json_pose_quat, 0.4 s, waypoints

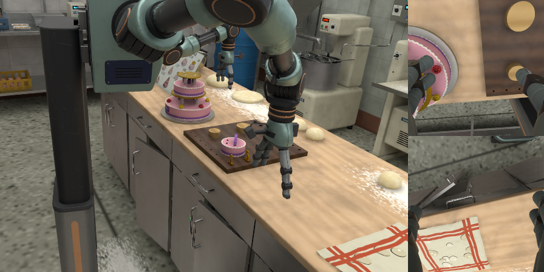R 360 -359 267, 0 0 -100, 0 100 0, 126, tips 0 -75 146, 12 74 147, -12 74 147. L 558 527 226, 1 0 -100, 4 -100 0, 98, tips 0 58 147, 12 -57 148, -12 -58 148. Base. Camera -56 -1075 727, 29 86 -41, 96 -29 6
{"right": {"position": [0.360, -0.359, 0.267], "rotation": [0.001, 0.000, -1.000, 0.000], "gripper": 0.126, "thumb": [0.000, -0.075, 0.146], "index": [0.012, 0.074, 0.147], "middle": [-0.012, 0.074, 0.147]}, "left": {"position": [0.558, 0.527, 0.226], "rotation": [0.002, -1.000, -0.022, -0.004], "gripper": 0.098, "thumb": [0.000, 0.058, 0.147], "index": [0.012, -0.057, 0.148], "middle": [-0.012, -0.058, 0.148]}, "base": [0.000, 0.000, 0.000]}

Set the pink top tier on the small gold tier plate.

{"right": {"position": [0.360, -0.359, 0.266]}, "left": {"position": [0.568, 0.385, 0.194], "rotation": [0.000, -1.000, 0.018, -0.002], "gripper": 0.108, "thumb": [0.000, 0.064, 0.146], "index": [0.012, -0.062, 0.147], "middle": [-0.012, -0.063, 0.147]}}
